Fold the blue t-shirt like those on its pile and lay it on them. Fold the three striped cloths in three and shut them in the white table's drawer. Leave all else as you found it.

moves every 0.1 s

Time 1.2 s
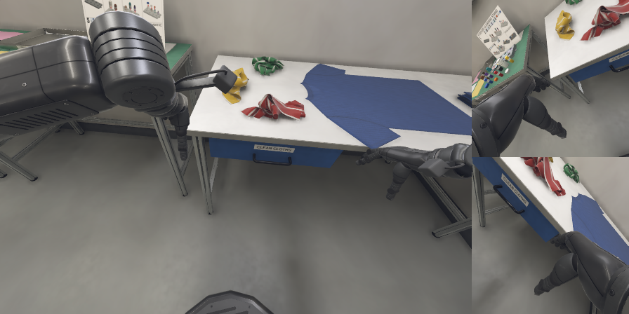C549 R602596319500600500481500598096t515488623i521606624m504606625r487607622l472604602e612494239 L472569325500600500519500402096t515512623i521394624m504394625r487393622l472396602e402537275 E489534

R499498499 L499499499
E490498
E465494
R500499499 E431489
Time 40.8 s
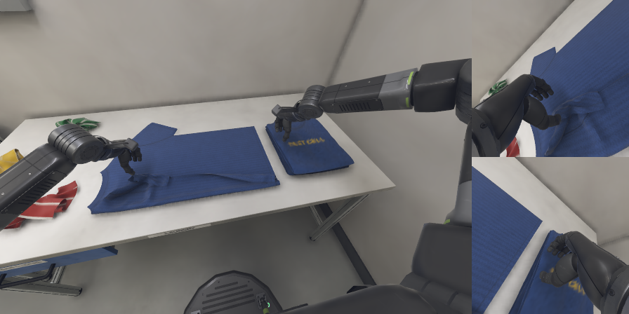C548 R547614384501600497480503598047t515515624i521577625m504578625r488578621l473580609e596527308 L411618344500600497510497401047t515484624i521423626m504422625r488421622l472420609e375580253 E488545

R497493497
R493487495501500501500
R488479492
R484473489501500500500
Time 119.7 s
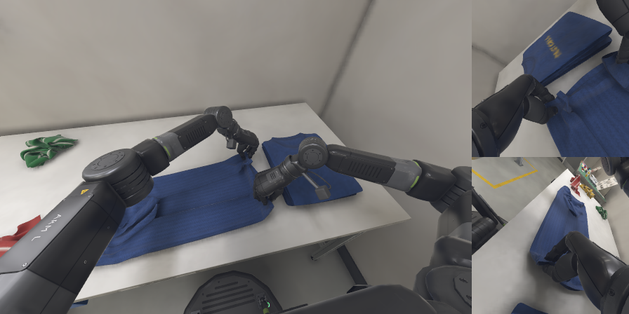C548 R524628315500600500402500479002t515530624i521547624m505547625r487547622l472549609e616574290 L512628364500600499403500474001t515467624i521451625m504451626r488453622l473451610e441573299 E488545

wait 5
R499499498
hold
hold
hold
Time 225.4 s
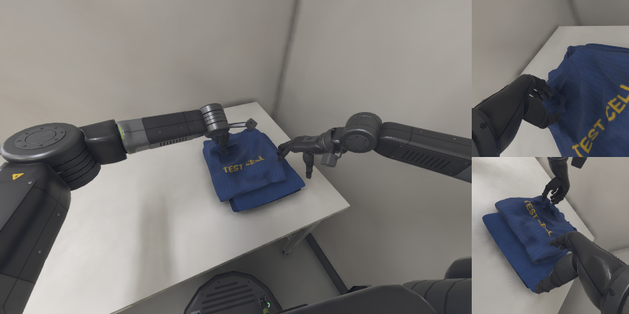C548 R548611339499600500427500568096t515490624i521599626m504604625r487604621l472602603e628553276 L489616366500600500503500400040t515481625i521426625m504426625r487425621l473424609e422557298 E488545

hold
hold
L499502498502500500500
L500505498504500500500
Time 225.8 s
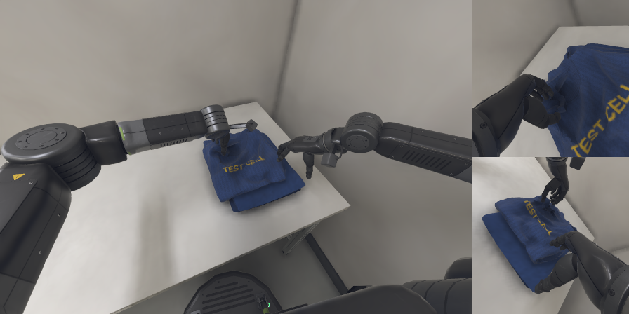C548 R548611339500600500427500568096t515490624i521599626m504604625r487604621l472602603e628553276 L489617366500600502503502400040t515481625i521426625m504426625r487425621l473424609e422557298 E488545

L500510497506500501500
L501512497507500501500
L502513497507500500500e499507499
L502512497507500500500e500507499
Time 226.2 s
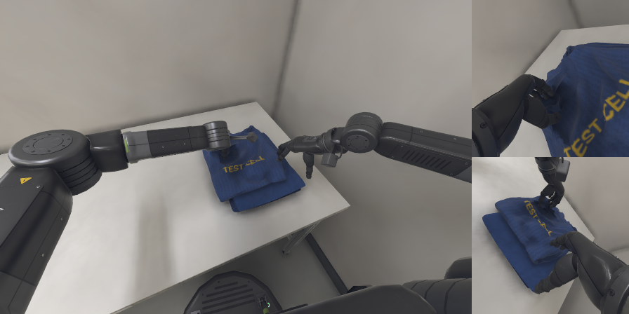C548 R548611339500600500427500568096t515490624i521599626m504604625r487604621l472602603e628553276 L489622366499599511503512401040t515481625i521426625m504426625r487425621l473424609e422560298 E488545

L501510497507500500500e500507499
L500508497505500500500
hold
L500500499
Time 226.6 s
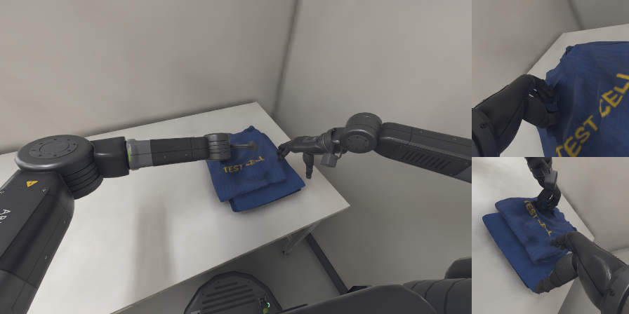C548 R548611339500600500427500568096t515490624i521599626m504604625r487604621l472602603e628553276 L490625365499599517503517402040t515481625i521426625m504426625r487425621l473424609e421563298 E488545

L500499499
hold
Lt500496500i500503500m500502500r500503500l500504500
Lt500493500i500505500m500505500r500505500l500506500
hold
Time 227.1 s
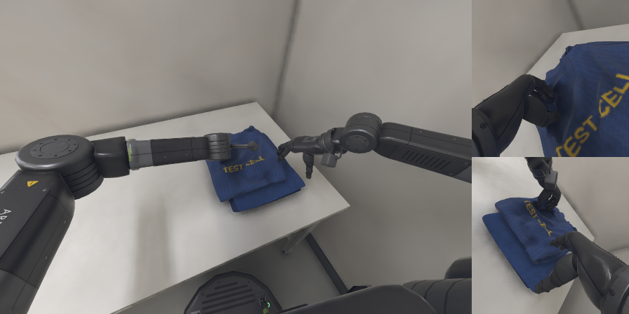C548 R548611339500600500427500568096t515490624i521599626m504604625r487604621l472602603e628553276 L490625365499599517503517402031t515476625i521430625m504429625r487429621l473428609e421563298 E488545

Lt500495500i500505500m500505500r500505500l500505500
Lt500495500i500505500m500505500r500505500l500505500
Lt500495500i500505500r500505500l500505500
Lt500495500i500505500m500505500r500505500l500505500
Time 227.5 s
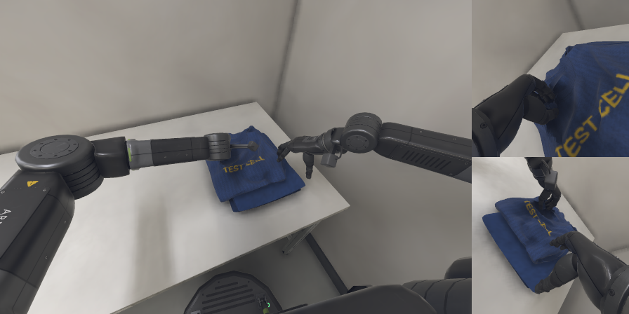C548 R548611339500600500427500568096t515490624i521599626m504604625r487604621l472602603e628553276 L490625365499599517503517402020t515470625i521436625m504435625r487435621l472435609e421563298 E488545

Lt500495500i500505500m500505500r500505500l500504500
Lt500495500i500505500m500505500r500505500l500504500
Lt500495500i500505500m500505500r500505500l500504500
Lt500494500i500506500m500505500r500505500l500504500
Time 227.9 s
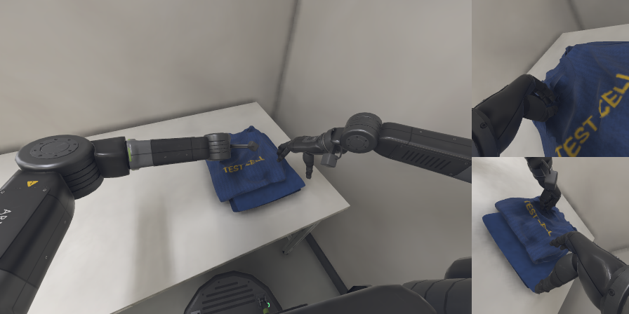C548 R548611339500600500427500568096t515490624i521599626m504604625r487604621l472602603e628553276 L490625365499599517503517402008t515464625i521442626m504441625r487441622l472440609e421563298 E488545

Lt500494500i500506500m500505500r500505500l500504500
Lt500494500i500506500m500505500r500505500l500505500
Lt500492499i500507499m500505500r500505500l500505500
Lt500492499i500508498m500506500r500505500l500505500
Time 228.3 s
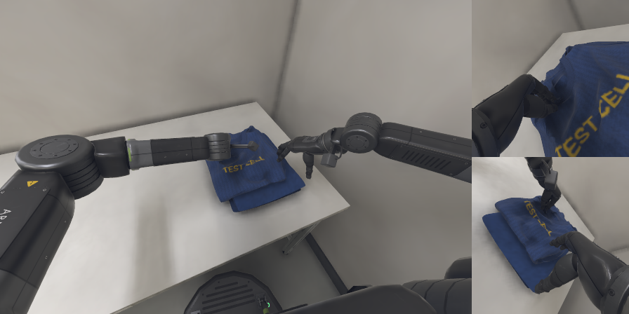C548 R548611339500600500427500568096t515490624i521599626m504604625r487604621l472602603e628553276 L490625366499599517503517402001t515462626i522446627m504445626r487448622l472446609e421563298 E488545

Lt500495499m500507499r500505500l500505500
Lt500496498i499504499m500508499r500505500l501504500
Lt501481493i498510496m501506496
Lt503466486i498517493m501508495
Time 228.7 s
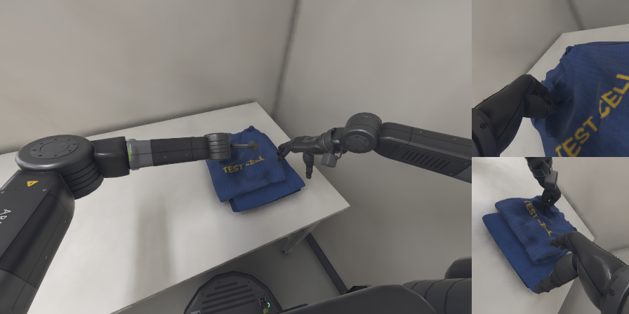C548 R548611339500600500427500568096t515490624i521599626m504604625r487604621l472602603e628553276 L490625366499599517503517402000t515462626i521447626m504448626r487453622l473451609e421563298 E488545

Lt505456478i498523489m501511493
hold
Lt504461479i494523489m503510494
Lm503509495
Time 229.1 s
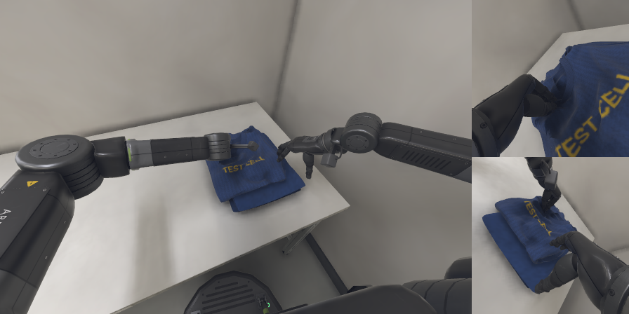C548 R548611339500600500427500568096t515490624i521599626m504604625r487604621l472602603e628553276 L490625366499599517503517402000t515457625i523446627m504449625r487453622l473451609e421563298 E488545

hold
hold
hold
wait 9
L499497500
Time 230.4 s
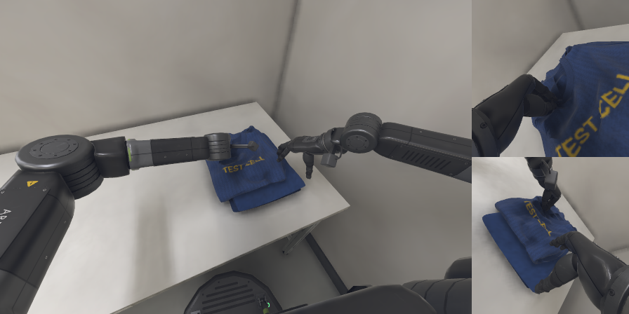C548 R548611339500600500427500568096t515490624i521599626m504604625r487604621l472602603e628553276 L490625366499599517503517402000t515456625i523446627m502449625r487453622l473451609e421563298 E488545

L498496501499500500500
L498494503498500500500
L498492505497500499500
L498490506497500499500
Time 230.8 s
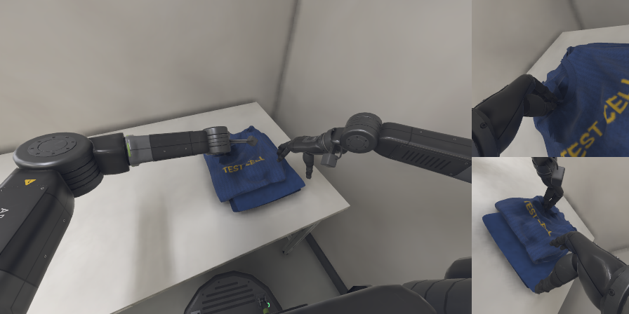C548 R548611339500600500427500568096t515490624i521599626m504604625r487604621l472602603e628553276 L489623367500599513504513401000t515456625i523446627m502449625r487453622l473451609e422562298 E488545

L498490505497500500500
L498491504497500500500
L497491504497500500500
L497491505497500500500
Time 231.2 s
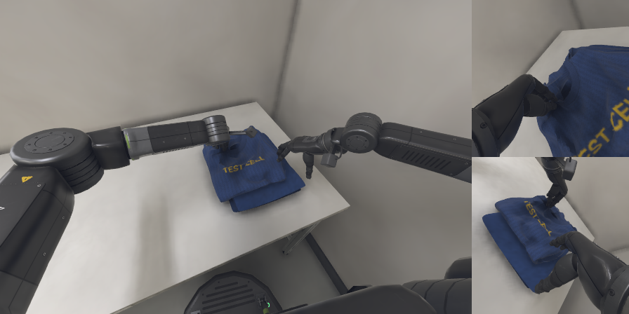C548 R548611339500600500427500568096t515490624i521599626m504604625r487604621l472602603e628553276 L489619370500600509503509400000t515456625i523446627m502449625r487453622l473451609e423560298 E488545

L497491505497500500500
L498493504498500500500
L499495502498500500500
L499496501
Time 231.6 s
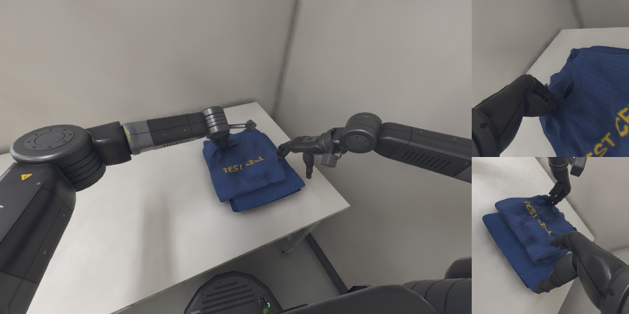C548 R548611339500600500427500568096t515490624i521599626m504604625r487604621l472602603e628553276 L488617371500600505504505400000t515456625i523446627m502449625r487453622l473451609e424558299 E488545

hold
hold
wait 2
L498502501499500500500
L497504504497500499500
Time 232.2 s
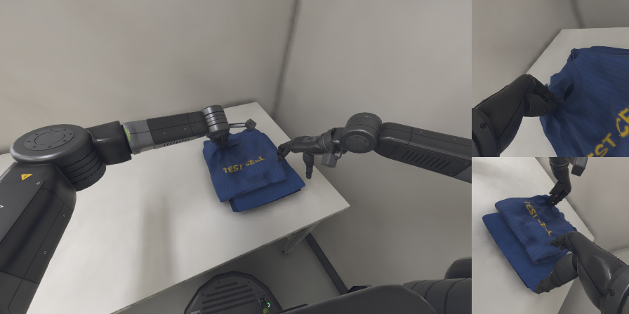C548 R548611339500600500427500568096t515490624i521599626m504604625r487604621l472602603e628553276 L488617372499600504503504400000t515456625i523446627m502449625r487453622l473451609e424558299 E488545

L497505505497500499500
L497504504497500500500
L498502502
hold
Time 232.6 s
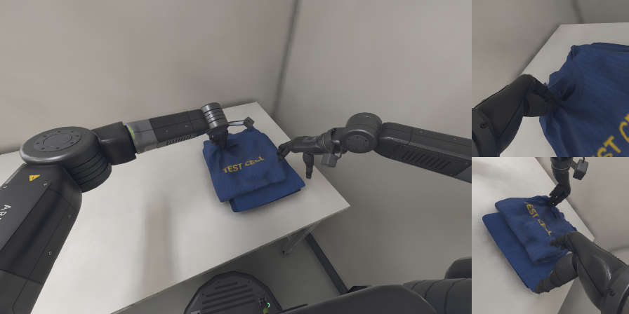C548 R548611339500600500427500568096t515490624i521599626m504604625r487604621l472602603e628553276 L487620374500600500504500400000t515456625i523446627m502449625r487453622l473451609e426559299 E488545

hold
hold
Lt504467483i496521490m502507495r500498500l499498501
Lt502488494i498503498m501496499r500492500l498493501
Lt501513499i499489499m500483500r499475502l498480501
